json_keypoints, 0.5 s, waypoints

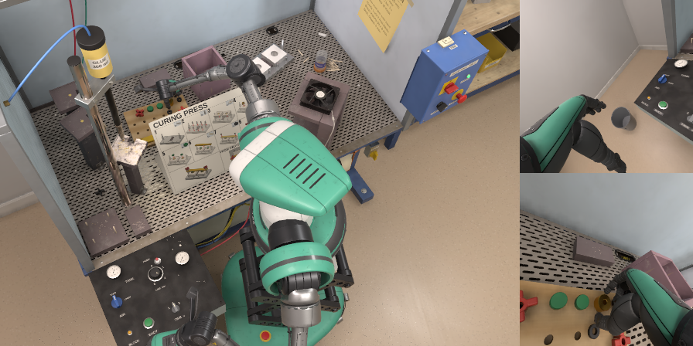R 344 -714 33, 0 0 -100, -20 -98 0, 25, tips 15 19 124, 15 75 125, 7 44 74, -10 40 66, -22 39 59. L 410 314 254, 0 0 -100, -100 0 0, 96, tips 15 12 123, 21 -106 124, 4 -106 125, -13 -107 122, -28 -104 102. Base. Camera 279 691 1758, -12 -50 -86, -99 17 4
{"right": {"points": [344.4, -713.8, 153.5, 348.7, -691.9, 33.4, 339.8, -735.8, 33.5], "thumb": [15.2, 19.3, 124.0], "index": [15.3, 74.5, 125.2], "middle": [6.7, 43.5, 73.9], "ring": [-9.7, 40.5, 66.0], "little": [-21.5, 38.5, 59.4]}, "left": {"points": [410.0, 314.1, 374.3, 351.9, 314.1, 254.4, 467.9, 314.1, 254.3], "thumb": [15.0, 12.0, 123.1], "index": [21.1, -105.7, 124.2], "middle": [4.0, -106.2, 125.3], "ring": [-12.6, -106.9, 121.5], "little": [-28.2, -104.4, 102.2]}, "base": [0.0, 0.0, 0.000]}

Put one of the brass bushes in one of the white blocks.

{"right": {"points": [344.6, -713.2, 154.4, 346.8, -698.2, 34.3, 340.8, -729.8, 34.5], "thumb": [15.4, 27.5, 124.1], "index": [15.5, 64.7, 125.3], "middle": [6.2, 42.7, 73.3], "ring": [-9.8, 40.2, 66.2], "little": [-21.2, 38.6, 58.6]}, "left": {"points": [409.8, 314.0, 375.1, 351.9, 314.0, 255.1, 467.9, 314.0, 255.1]}}
